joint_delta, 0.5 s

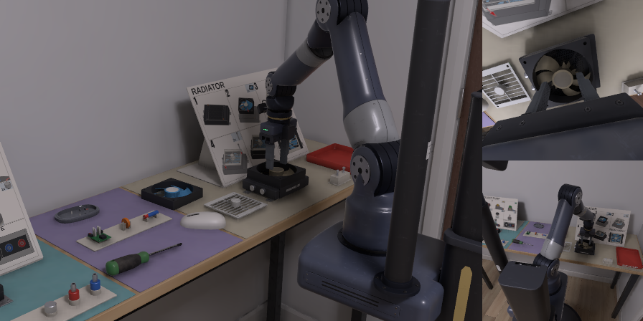R joints 27 38 89 0 54 -24, 462 -205 81, 0 0 -100, -6 -100 0, 52. Torso joints 492. Base. Camera -452 1210 692, 56 -76 -34, -80 -60 3

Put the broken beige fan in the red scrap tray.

R501506504500490499500 B500500500
